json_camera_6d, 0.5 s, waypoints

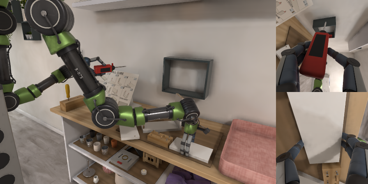R 251 269 846, -1 95 30, -56 24 -79, 95, tips 0 -56 146, 12 56 147, -12 56 147. L -216 -153 1080, 97 16 19, 23 -86 -46, 35, tips 0 19 141, 12 -33 148, -12 -32 148. Base. Camera 1314, 1 -95 -30
{"right": {"position": [0.251, 0.269, 0.846], "rotation": [0.827, 0.177, -0.533, -0.562, 0.241, -0.791], "gripper": 0.095, "thumb": [0.000, -0.056, 0.146], "index": [0.012, 0.056, 0.147], "middle": [-0.012, 0.056, 0.147]}, "left": {"position": [-0.216, -0.153, 1.080], "rotation": [-0.087, -0.493, 0.866, 0.231, -0.855, -0.464], "gripper": 0.035, "thumb": [0.000, 0.019, 0.141], "index": [0.012, -0.033, 0.148], "middle": [-0.012, -0.032, 0.148]}, "base": [0.000, 0.000, 0.000]}

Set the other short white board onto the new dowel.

{"right": {"position": [0.251, 0.246, 0.839], "rotation": [0.829, 0.175, -0.532, -0.560, 0.242, -0.792], "gripper": 0.078, "thumb": [0.000, -0.012, 0.139], "index": [0.012, 0.020, 0.144], "middle": [-0.012, 0.019, 0.144]}, "left": {"position": [-0.216, -0.153, 1.080], "rotation": [-0.087, -0.493, 0.866, 0.230, -0.856, -0.464], "gripper": 0.020, "thumb": [0.000, -0.012, 0.122], "index": [0.012, 0.002, 0.136], "middle": [-0.012, 0.001, 0.136]}, "base": [0.000, 0.000, 0.000]}
